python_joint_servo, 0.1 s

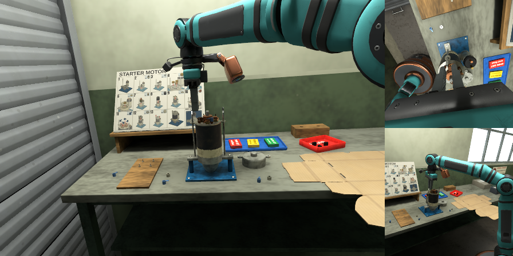R joints -6 9 78 0 93 123, 744 71 243, 0 0 -100, 89 -46 0, 15. Camera 61 352 385, 90 -35 -28, -38 -92 -8
arm.servo_j([-0.103, 0.158, 1.367, 0.002, 1.615, 2.149])
arm.gripper.move(0.015)

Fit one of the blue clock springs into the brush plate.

arm.servo_j([-0.110, 0.164, 1.317, 0.001, 1.659, 2.086])
